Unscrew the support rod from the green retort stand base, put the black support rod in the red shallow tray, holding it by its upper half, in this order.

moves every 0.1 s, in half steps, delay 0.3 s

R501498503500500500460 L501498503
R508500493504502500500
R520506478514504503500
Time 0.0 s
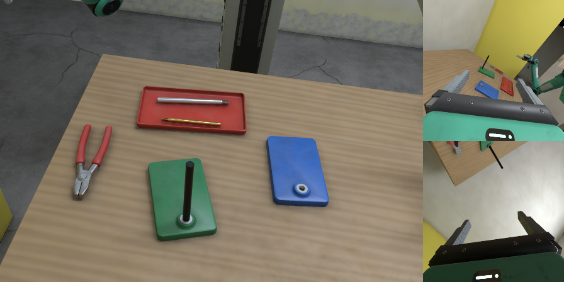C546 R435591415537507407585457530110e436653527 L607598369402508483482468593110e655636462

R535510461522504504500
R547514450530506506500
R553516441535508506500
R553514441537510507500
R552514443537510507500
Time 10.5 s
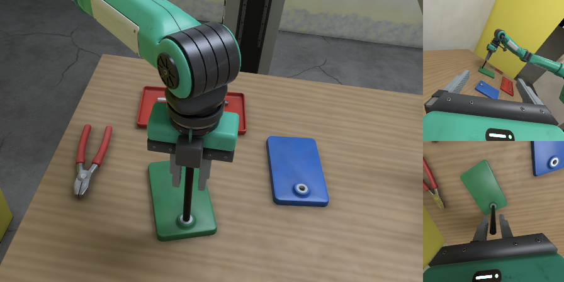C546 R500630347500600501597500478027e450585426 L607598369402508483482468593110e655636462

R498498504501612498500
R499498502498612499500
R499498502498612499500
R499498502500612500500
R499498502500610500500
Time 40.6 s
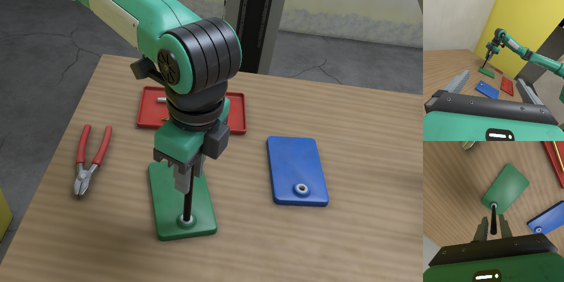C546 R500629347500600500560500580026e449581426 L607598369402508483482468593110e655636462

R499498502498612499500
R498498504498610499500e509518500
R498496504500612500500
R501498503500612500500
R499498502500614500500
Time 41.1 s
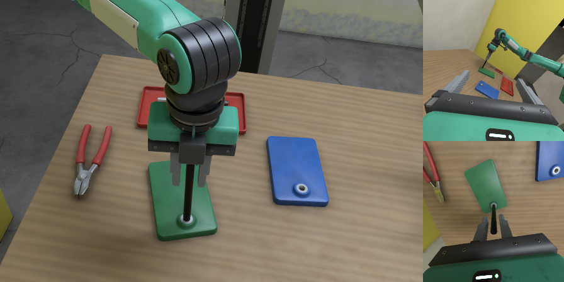C546 R500629347500600500599500488026e449583426 L607598369402508483482468593110e655636462

R499498502498610499500
R499498502498610499500
R499498502500612500500
R498498504500614500500
R498498504500612500500
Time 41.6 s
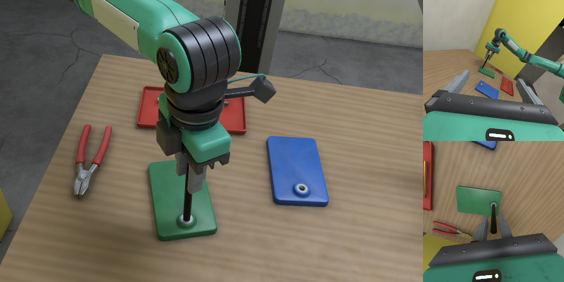C546 R500629347500600500540500408026e451587426 L607598369402508483482468593110e655636462

R499498502500602500500
R501498503498564499500
hold
R496498503500504500500
hold
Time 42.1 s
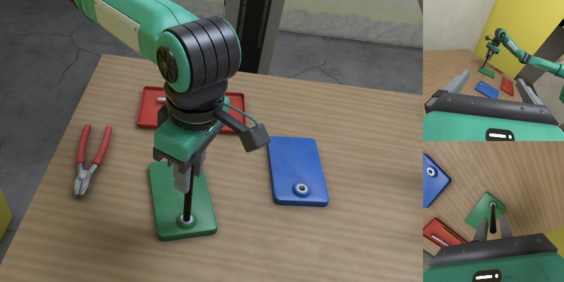C546 R499629347500600500442500418026e453590426 L607598369402508483482468593110e655636462

hold
R501498503500498500474
hold
R499498502
hold
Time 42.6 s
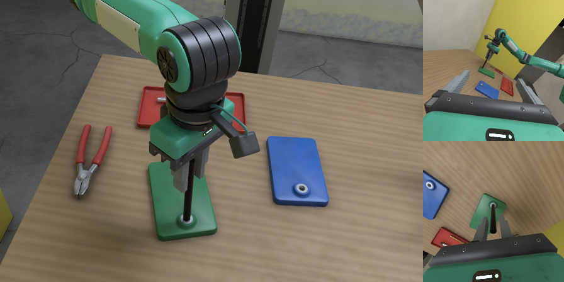C546 R499629347500600500434500425026e453590427 L607598369402508483482468593110e655636462

R499498502500494500500
R499498502500454500500
R499498502500412500500
R498498504500392500500e501492498
R498498504500388500500
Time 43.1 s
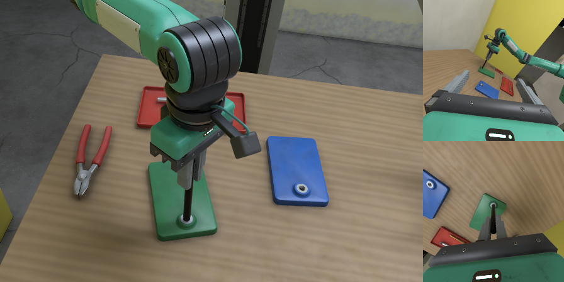C546 R500629347500600500439500421012e453590426 L607598369402508483482468593110e655636462

R498498504500388500500
R498498504500388500500
R498498504500390500500
R498498504500388500500
R498498504499390502500
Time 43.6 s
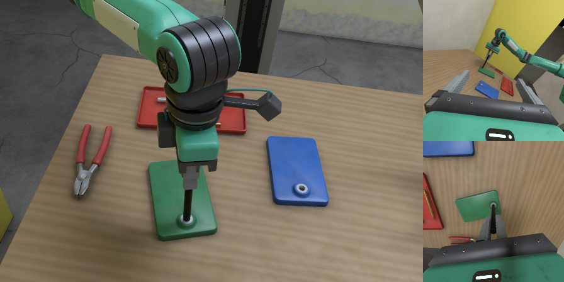C546 R500629347500600500525500403012e451587426 L607598369402508483482468593110e655636462

R498500504499390502500
R498500504499388502500
R498500504500388500500
R498500504499388502500
R498500504499386502500
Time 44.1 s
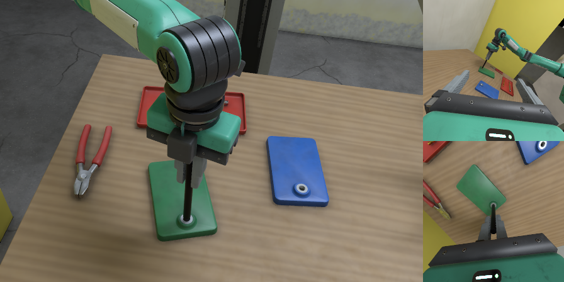C546 R500629347501600500598500482012e450583426 L607598369402508483482468593110e655636462

R496500503499388502500
R496500503499388502500
R496500503499388502500e506500496
R496500503499388502500
R496500503499388502500
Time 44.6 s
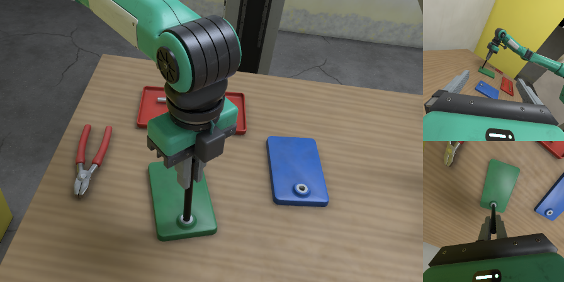C546 R500629347501600500572500569012e449580426 L607598369402508483482468593110e655636462

R496500503499390502500
R496500503499388502500
R496500503499388502500
R496500503499388502500
R496502503499388502500
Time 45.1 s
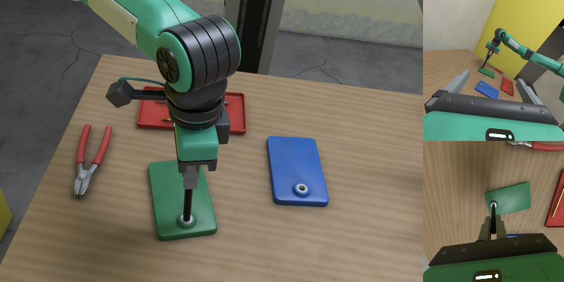C546 R500628347501600500477500597012e448579426 L607598369402508483482468593110e655636462

R496502503499388502500
R496502503499388502500
R496502503499388502500
R496502503499396502500
R496502503499434502500
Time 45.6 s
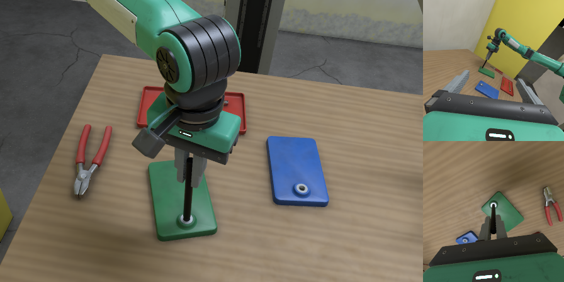C546 R500628347501600500402501518012e448576425 L607598369402508483482468593110e655636462

hold
R496502503500496500500
hold
hold
R496502503500502500515
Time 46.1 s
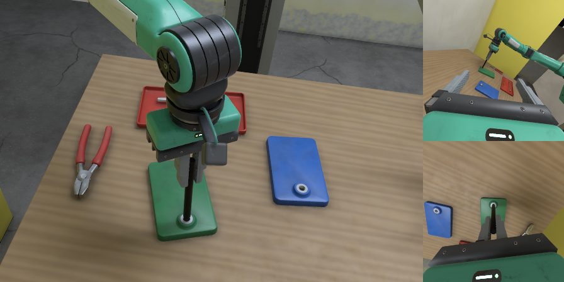C546 R500628347500600500409500459012e448575425 L607598369402508483482468593110e655636462

hold
hold
hold
R501496503497508501500
R501498503497546501500
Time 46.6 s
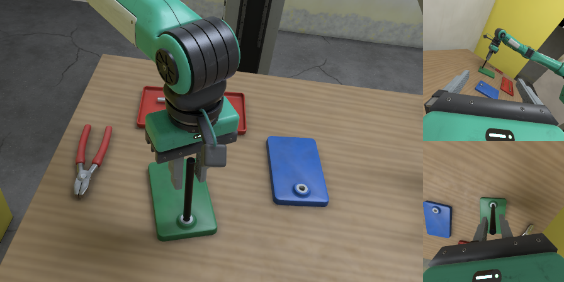C546 R499629347500600501409501459027e448575425 L607598369402508483482468593110e655636462

R499498502500588500500
R499498502501608498500
R499498502501612498500
R498498504498612499500
R498498504498612499500e504514500
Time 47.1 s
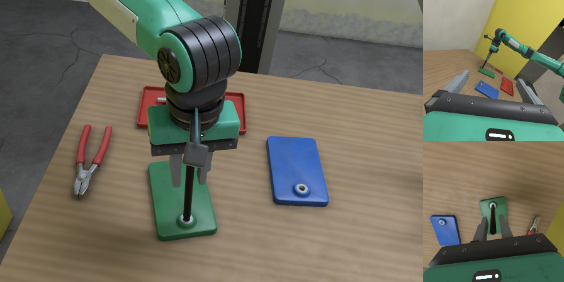C546 R500629347500600500400500502027e448576425 L607598369402508483482468593110e655636462

R499498502500610500500
R499498502500612500500
R501496503498612499500
R498498504498612499500
R498498504500612500500
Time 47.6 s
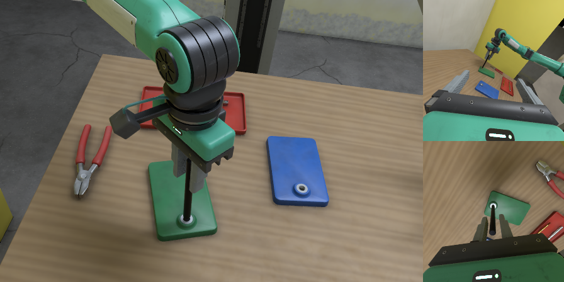C546 R500629347500600500451500587027e448578426 L607598369402508483482468593110e655636462

R499498502500610500500
R499498502498610499500
R499498502498612499500
R499498502500612500500e511514501
R501498503500612500500
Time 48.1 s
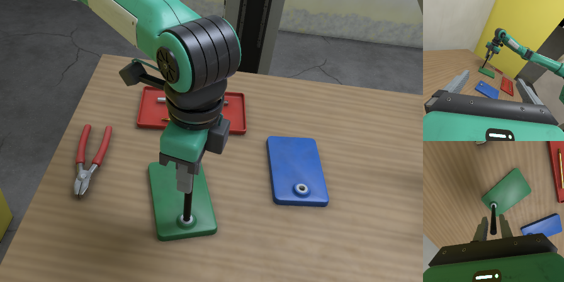C546 R500629347500600500542500591027e449580426 L607598369402508483482468593110e655636462

R501498503500612500500
R499498502498612499500
R498498504498612499500
R498498504500610500500
R499498502500612500500
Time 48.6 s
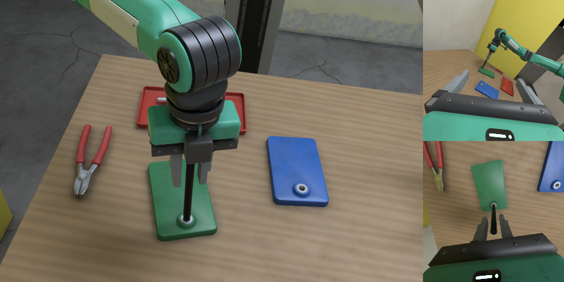C546 R500629347500600500600500509027e450582426 L607598369402508483482468593110e655636462

R499498502500612500500e516520499
R499498502500612500500
R499498502500612500500
R498498504498612499500
R498498504498612499500
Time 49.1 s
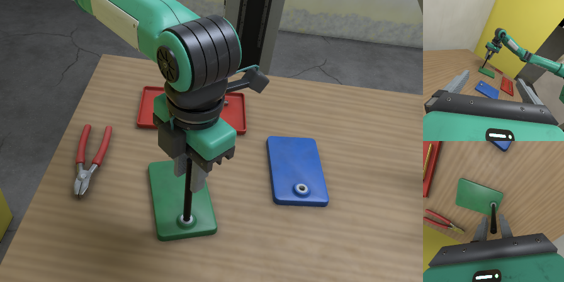C546 R500629347500600500549500413027e451587426 L607598369402508483482468593110e655636462

R499498502500612500500
R499498502500604500500
R501498503500564500500
R498498504500524500500
hold
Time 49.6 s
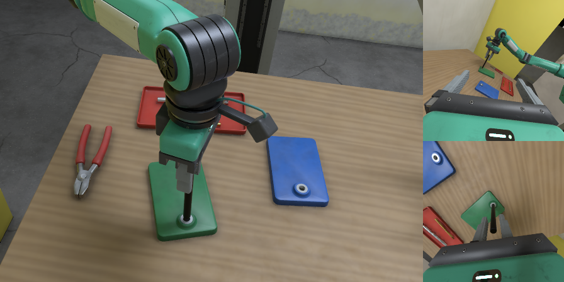C546 R499628347500600500458500409027e452589426 L607598369402508483482468593110e655636462

hold
R499498502500500500474
hold
hold
hold
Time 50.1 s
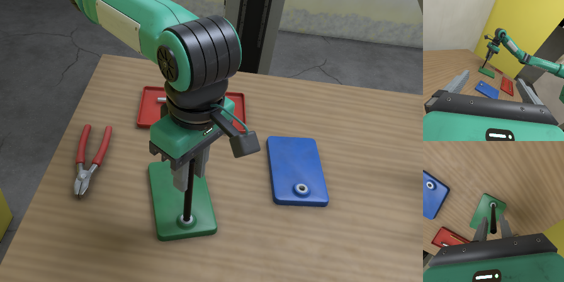C546 R500629347500600500434500425027e453591427 L607598369402508483482468593110e655636462

R499498502498492499500
R499498502500452500500
R499498502500412500500
R498498504500394500500
R498498504500390500500
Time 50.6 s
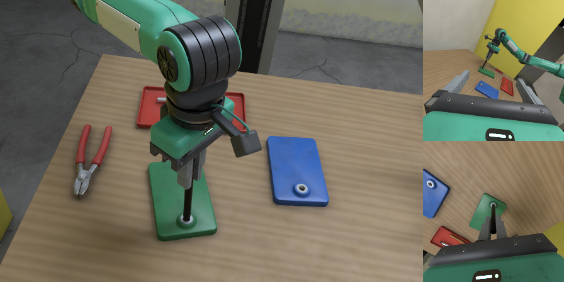C546 R500629347500600500446500416012e453590426 L607598369402508483482468593110e655636462

R498498504500388500500
R498498504500388500500
R498498504500388500500
R498498504500388500500
R498498504500388500500
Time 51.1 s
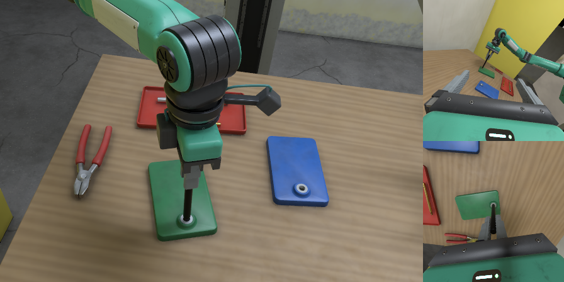C546 R500628347500600500533500406012e451587426 L607598369402508483482468593110e655636462

R498498504499388502500
R498498504499388502500
R498498504499388502500
R498500504499386502500
R498500504499388502500
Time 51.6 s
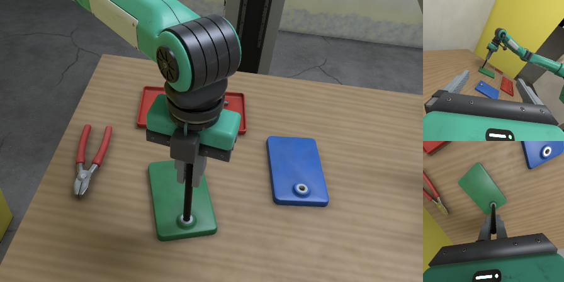C546 R500628347501600500600499491012e449582426 L607598369402508483482468593110e655636462

R498500504499388502500
R496500503499390502500e506500496
R496500503499388502500
R496500503499388502500
R496500503499388502500
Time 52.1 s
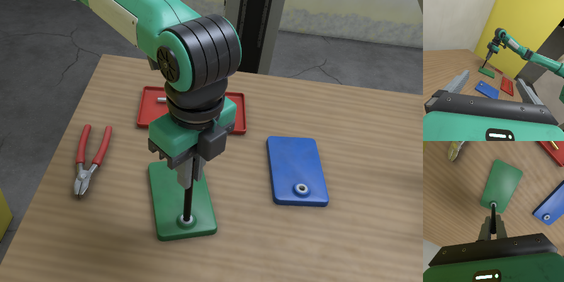C546 R500628347501600500565500576012e449580426 L607598369402508483482468593110e655636462

R496500503499388502500
R496500503499388502500
R496500503499388502500
R496500503499388502500
R496500503499388502500
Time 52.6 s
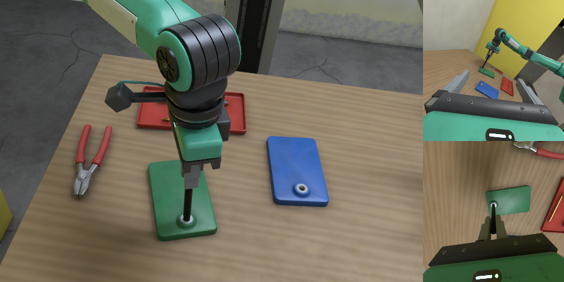C546 R500628347501600500467500594012e448578426 L607598369402508483482468593110e655636462

R496500503499388502500
R496500503499388502500
R496500503499390502500
R496502503499396502500
R496502503499436502500
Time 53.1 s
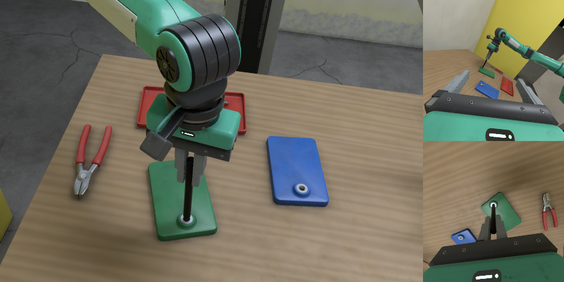C546 R500628347501600500402501518012e448576425 L607598369402508483482468593110e655636462

R496502503499478502500
R496502503500496500500
hold
hold
R496502503500502500515
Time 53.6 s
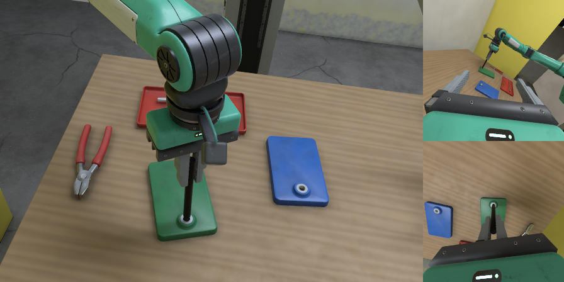C546 R500628347500600500409500459012e448575425 L607598369402508483482468593110e655636462

hold
hold
R501496503
R501496503498508499500
R501496503497546501500
